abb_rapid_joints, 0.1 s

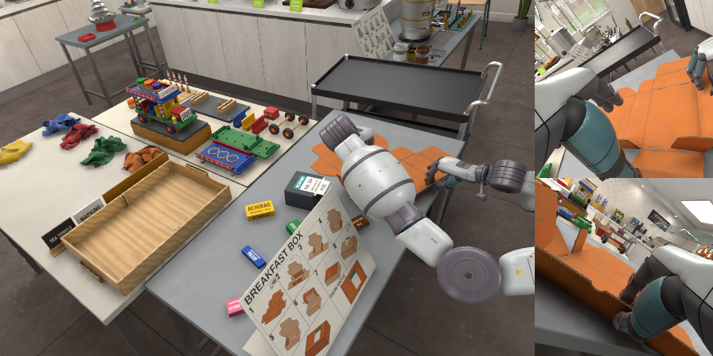R joints 40 9 -33 118 -29 -73 42, 716 -26 48, 47 -6 -88, 87 -12 48, 0, tips 22 47 153, 29 67 154, 6 66 154. L joints 88 32 -37 69 90 -83 -51, 877 186 210, 4 -18 -98, -27 95 -18, 119, tips 21 14 152, 30 -130 154, 6 -130 155. Torso joints 439. Base. Camera 383 1021 959, 58 -50 -64, -72 -69 -11
T_ROB_R: MoveAbsJ [39.6,9.1,-33.3,117.6,-28.6,-73.2,41.8], vmax, fine, tool0;
T_ROB_R: g_MoveTo 0.0;
T_ROB_R: Set_thumb [21.9,47.3,152.8];
T_ROB_R: Set_index [29.5,67.2,153.8];
T_ROB_R: Set_middle [5.7,65.6,153.8];
T_ROB_L: MoveAbsJ [88.4,31.8,-37.0,69.3,90.2,-82.7,-50.5], vmax, fine, tool0;
T_ROB_L: g_MoveTo 119.0;
T_ROB_L: Set_thumb [21.3,14.1,151.7];
T_ROB_L: Set_index [30.1,-129.8,153.5];
T_ROB_L: Set_middle [5.9,-130.2,154.7];
Set_torso [438.9];
Set_base [0.0,0.0,0.0];

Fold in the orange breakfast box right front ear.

T_ROB_R: MoveAbsJ [39.7,9.1,-33.3,117.6,-28.1,-73.3,41.6], vmax, fine, tool0;
T_ROB_R: Set_thumb [21.7,46.8,152.7];
T_ROB_R: Set_index [29.4,67.9,153.8];
T_ROB_R: Set_middle [5.6,66.4,153.8];
T_ROB_L: MoveAbsJ [89.6,31.6,-36.8,66.1,91.1,-84.7,-54.5], vmax, fine, tool0;
T_ROB_L: g_MoveTo 118.5;
T_ROB_L: Set_thumb [21.2,13.4,152.3];
T_ROB_L: Set_index [29.4,-129.6,153.3];
T_ROB_L: Set_middle [5.4,-130.4,154.9];
Set_base [-0.2,0.0,0.0];
